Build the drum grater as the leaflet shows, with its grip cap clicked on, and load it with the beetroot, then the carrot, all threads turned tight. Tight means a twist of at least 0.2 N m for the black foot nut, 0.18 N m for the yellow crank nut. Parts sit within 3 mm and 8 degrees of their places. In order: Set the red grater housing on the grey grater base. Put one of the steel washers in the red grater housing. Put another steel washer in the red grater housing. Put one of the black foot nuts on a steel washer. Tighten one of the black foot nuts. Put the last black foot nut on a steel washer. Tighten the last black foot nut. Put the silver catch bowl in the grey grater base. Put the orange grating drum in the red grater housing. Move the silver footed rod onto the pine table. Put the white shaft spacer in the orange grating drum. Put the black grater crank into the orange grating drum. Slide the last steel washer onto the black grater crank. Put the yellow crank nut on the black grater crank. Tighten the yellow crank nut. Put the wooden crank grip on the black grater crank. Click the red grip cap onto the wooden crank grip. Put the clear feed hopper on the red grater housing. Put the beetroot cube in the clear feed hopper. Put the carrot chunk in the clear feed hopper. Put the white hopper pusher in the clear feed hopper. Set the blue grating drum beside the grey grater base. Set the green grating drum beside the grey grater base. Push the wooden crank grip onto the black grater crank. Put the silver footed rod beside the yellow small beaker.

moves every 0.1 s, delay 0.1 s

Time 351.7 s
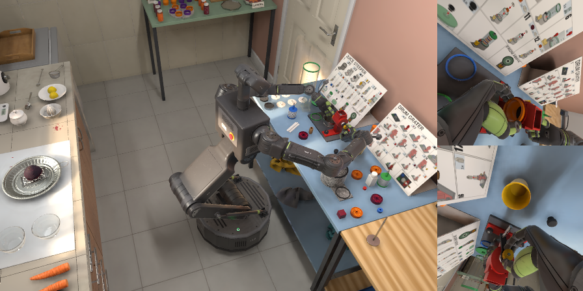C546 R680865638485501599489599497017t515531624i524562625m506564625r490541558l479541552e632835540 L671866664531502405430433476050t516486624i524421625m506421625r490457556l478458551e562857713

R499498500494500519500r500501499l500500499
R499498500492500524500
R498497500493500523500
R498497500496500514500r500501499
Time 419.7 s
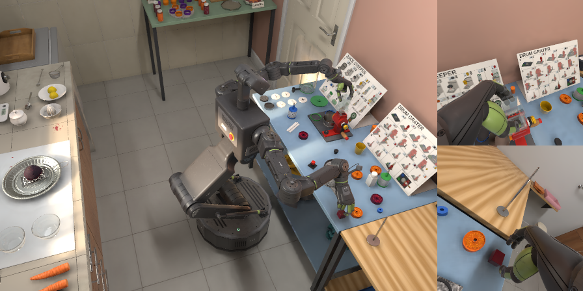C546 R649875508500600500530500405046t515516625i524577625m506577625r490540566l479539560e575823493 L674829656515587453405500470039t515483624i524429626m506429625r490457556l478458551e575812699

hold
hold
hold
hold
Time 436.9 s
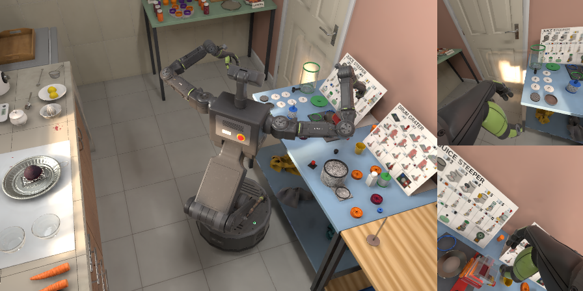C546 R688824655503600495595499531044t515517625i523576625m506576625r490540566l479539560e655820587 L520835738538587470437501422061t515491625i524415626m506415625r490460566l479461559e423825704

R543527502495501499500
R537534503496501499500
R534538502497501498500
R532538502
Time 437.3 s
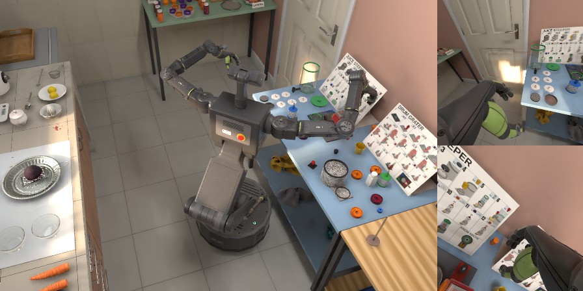C546 R705838656503599489595500530044t515517624i523576625m506576625r490540566l479539560e655823590 L520835738538587470437501422061t515491625i524415626m506415625r490460566l479461559e423825704

R529535502499501499500
R525532503
R522530503
R521528502500500499500
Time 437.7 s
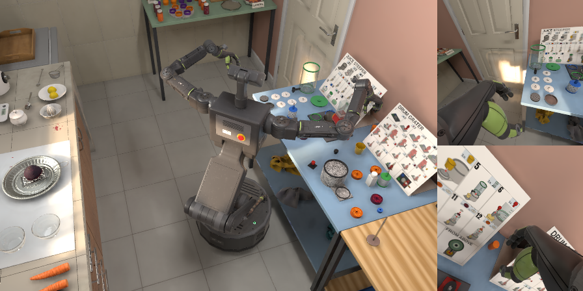C546 R717852658503599487596501529044t515517624i523576625m506576625r490540566l479539560e656826592 L520835738538587470437501422061t515491625i524415626m506415625r490460566l479461559e423825704

R520528502
R520528502
R520527502
R519525502
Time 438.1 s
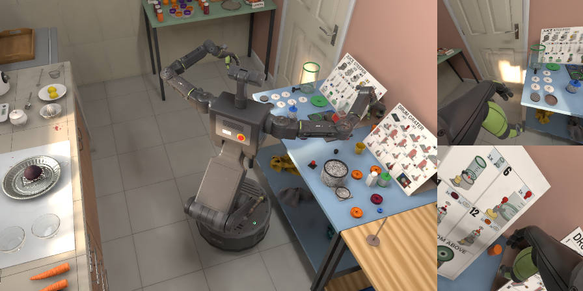C546 R726865659503599487596500529044t515517624i523576625m506576625r490540566l479539560e656829596 L520835738538587470437501422061t515491625i524415626m506415625r490460566l479461559e423825704

R511515501
R503504500
hold
hold
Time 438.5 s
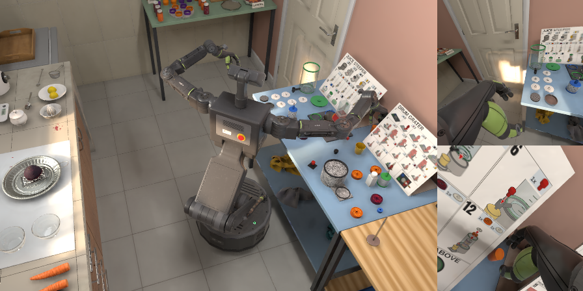C546 R729869659504599487596500529044t515517624i523576625m506576625r490540566l479539560e656831598 L520835738538587470437500422061t515491625i524415626m506415625r490460566l479461559e423825704

hold
hold
R498498501
hold
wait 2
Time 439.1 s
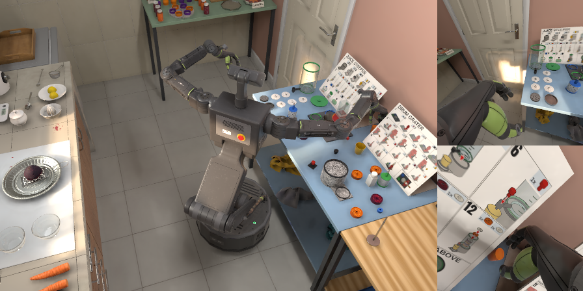C546 R729869660504599487596500529044t515517624i523576625m506576625r490540566l479539560e656831598 L520835738538587470437500422061t515491625i524415626m506415625r490460566l479461559e423825704

R502506501
R505516503500499500500
R505522502
R503523500
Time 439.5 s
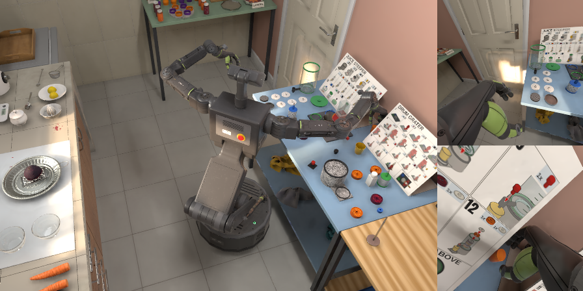C546 R730874661504599487596500530044t515517624i523576625m506576625r490540566l479539560e656832600 L520835738538587470437501422061t515491625i524415626m506415625r490460566l479461559e423825704

R502518498500500500500
R500512498
hold
R499500499
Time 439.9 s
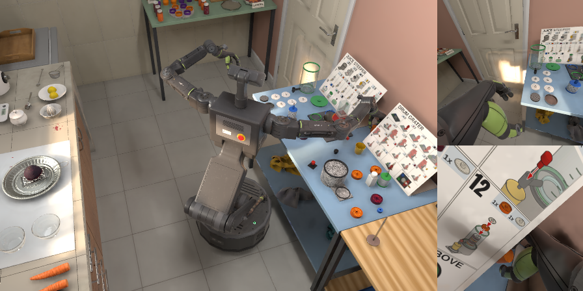C546 R731882660503599487595501530044t515517624i523576625m506576625r490540566l479539560e656834601 L520835738538587470437500422061t515491625i524415626m506415625r490460566l479461559e423825704

hold
hold
R500499498t500506500i500495500m500495500
R501500498
R501500498t500506500m500495500
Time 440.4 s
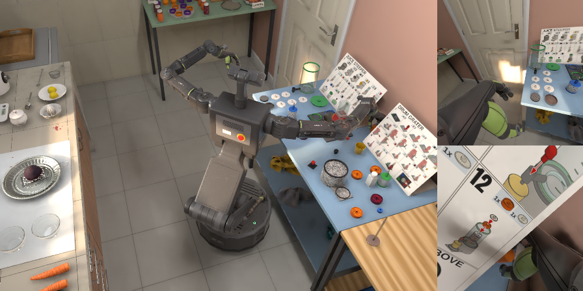C546 R732882660504599487596500530036t515521625i523572625m506573625r490540566l479539560e656834600 L520835738538587470437500422061t515491625i524415626m506415625r490460566l479461559e423825704

Rt500505500i500496500m500495500
Rt500504500i500496500m500495500
Rt500504500i500496500m500495500
Rt500500499i500498500m500495500
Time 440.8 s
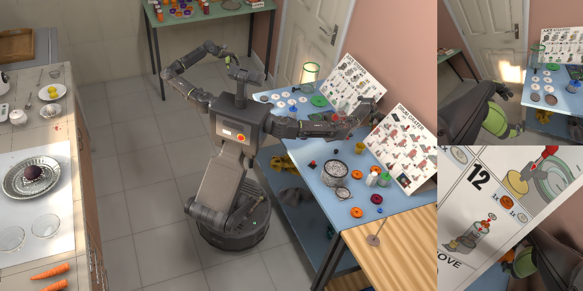C546 R732882660504599487595500530028t515525625i524569625m506568626r490540566l479539560e656834601 L520835738538587470437500422061t515491625i524415626m506415625r490460566l479461559e423825704

Rt500504499m500499499
Rt501509498i500498499m500498498r500500498l500501498
Rt501512498i500496499m500497498r500500497l501500497
R499496499l501500497
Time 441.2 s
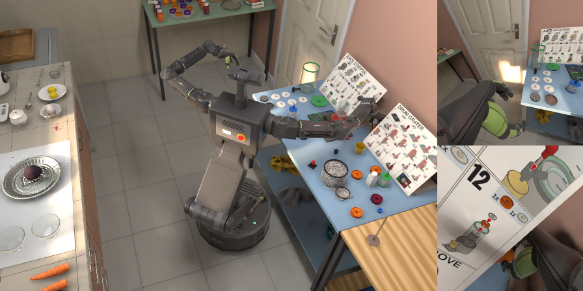C546 R732882660504599487595500530026t515527624i524568625m506567625r490540564l479539558e656834601 L520835738538587470437500422061t515491625i524415626m506415625r490460566l479461559e423825704

R498486499i499495499m500495499r500500497l501500497
R496475499i499494499r500500497
R491467499l500500498
R485463498r500500497l500500498
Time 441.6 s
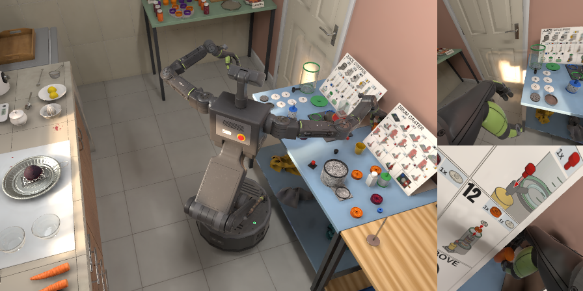C546 R730874659504599487595500530025t515527624i524568625m506567625r490540561l479539555e656832599 L520835738538587470437500422061t515491625i524415626m506415625r490460566l479461559e423825704

R479461497t500510497m500495498l500500498
R475461496t500511497r500501497l500501498
R473461497l500501498
R472461497
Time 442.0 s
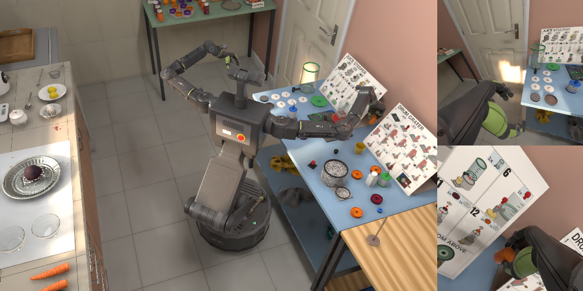C546 R720857658504599487595500530025t515527624i524568625m506567625r490540558l479540553e656828593 L520835738538587470437500422061t515491625i524415626m506415625r490460566l479461559e423825704

R471460496
R470458496r500501499l500501499
R470455497500499501500
R469452498e499485502
